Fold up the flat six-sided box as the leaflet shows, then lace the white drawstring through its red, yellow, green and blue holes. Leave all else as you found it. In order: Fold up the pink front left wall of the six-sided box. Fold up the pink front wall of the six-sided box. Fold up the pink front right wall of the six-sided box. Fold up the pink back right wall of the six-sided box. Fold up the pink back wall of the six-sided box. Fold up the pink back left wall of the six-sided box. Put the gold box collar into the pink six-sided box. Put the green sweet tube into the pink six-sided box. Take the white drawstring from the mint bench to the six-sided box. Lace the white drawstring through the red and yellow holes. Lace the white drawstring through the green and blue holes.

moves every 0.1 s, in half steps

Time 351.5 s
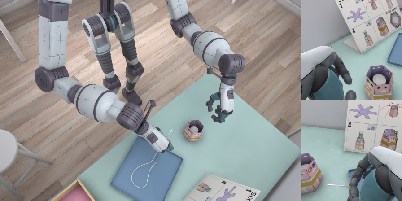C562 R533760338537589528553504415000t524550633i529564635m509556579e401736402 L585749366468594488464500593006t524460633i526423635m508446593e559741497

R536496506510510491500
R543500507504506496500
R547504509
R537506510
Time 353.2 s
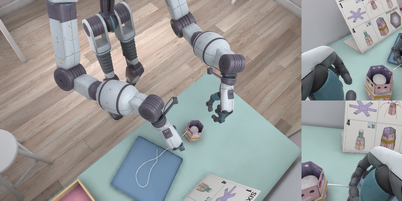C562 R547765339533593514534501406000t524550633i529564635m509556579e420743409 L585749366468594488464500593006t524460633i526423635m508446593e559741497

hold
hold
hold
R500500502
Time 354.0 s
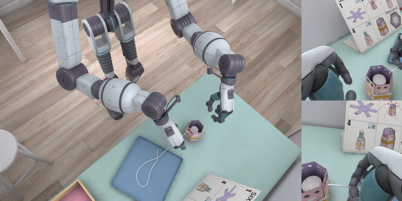C562 R548765340532594512533501406000t524550633i529564635m509556579e421743410 L585749366468594488464500593006t524460633i526423635m508446593e559741497

R504498506
R506498504
R508500506
R508500508
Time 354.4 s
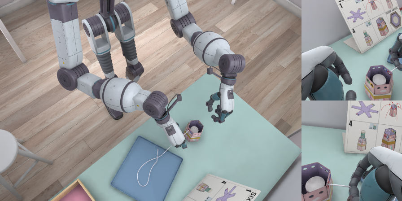C562 R550765341532594512533501406000t524550633i529564635m509556579e422743410 L585749366468594488464500593006t524460633i526423635m508446593e559741497

R509500510
R506498506
hold
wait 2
R500502502
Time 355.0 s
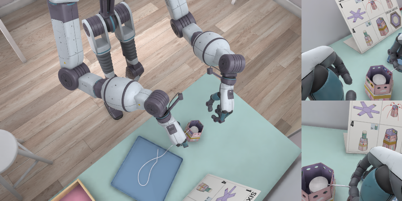C562 R551764342532594512533501406000t524550633i529564635m509556579e423744410 L585749366468594488464500593006t524460633i526423635m508446593e559741497

R502502504
R506502506500500498500
R508500508502500498500
R509500510504500496500
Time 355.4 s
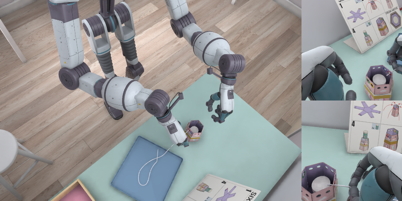C562 R552765344533594513533501406000t524550633i529564635m509556579e424744411 L585749366468594488464500593006t524460633i526423635m508446593e559741497

R511500511506500492500
R513500513507500490500
R513498513509500487500
R511496511509502485500
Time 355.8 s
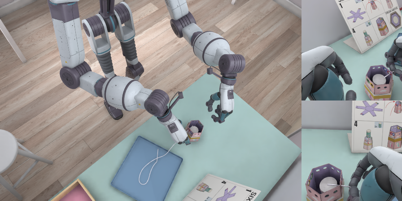C562 R555764346540590517533504406000t524550633i529564635m509556579e424745414 L585749366468594488464500593006t524460633i526423635m508446593e559741497

R508496508509502485500
R504498506507500490500
R502498504
R500500502502500498500
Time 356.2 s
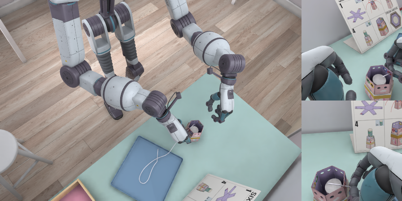C562 R556764348546586521533506406000t524550633i529564635m509556579e424746416 L585749366468594488464500593006t524460633i526423635m508446593e559741497

hold
hold
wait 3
R502500498
hold
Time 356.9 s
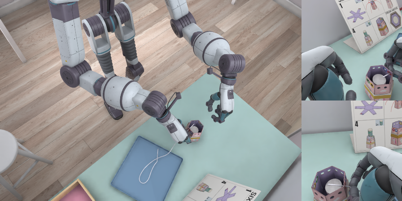C562 R556763348547586522533506406000t524550633i529564635m509556579e424746416 L585749366468594488464500593006t524460633i526423635m508446593e559741497

hold
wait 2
R498502502
R498502504500500498500
R496504506504500496500e486500503
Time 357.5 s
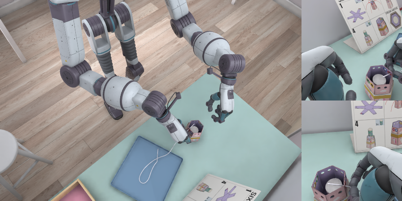C562 R556764348547585522533506406000t524550633i529564635m509556579e424746416 L585749366468594488464500593006t524460633i526423635m508446593e559741497

R494506506506500492500
R494506504505500490500
R496508504506500492500
hold
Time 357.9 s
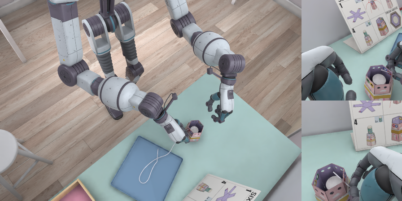C562 R555765350552582525533508406000t524550633i529564635m509556579e421747418 L585749366468594488464500593006t524460633i526423635m508446593e558741497

R500500500502500498500
hold
hold
hold
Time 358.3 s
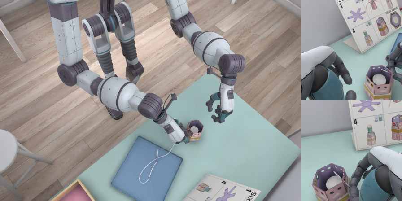C562 R555765350553581526533508406000t524550633i529564635m509556579e420747418 L585749366468594488464500593006t524460633i526423635m508446593e559741497

L481498483496500502500e516494505
L462498466492500504500e514494499
L451498459492500506500e504498492
L447498455490500507500e506496492
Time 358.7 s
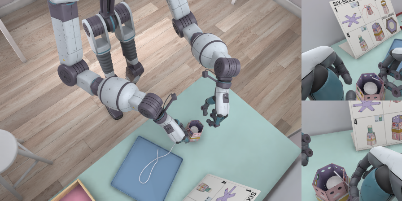C562 R556765350553581526533508406000t524550633i529564635m509556579e421747418 L577749359465592484464503593006t524460633i526423635m508446593e560740497

L449498457490500507500e499496490
L454500461490500507500e501496490
L460508468e510494495
L471514480e508496498
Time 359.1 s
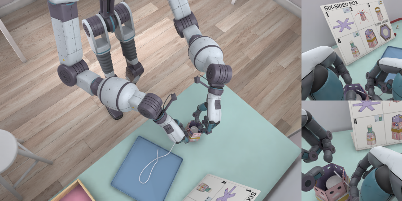C562 R555765350553581526533508406000t524550633i529564635m509556579e420747418 L567750351462590480464506593006t524460633i526423635m508446593e562739495

L485506489
hold
hold
hold
hold
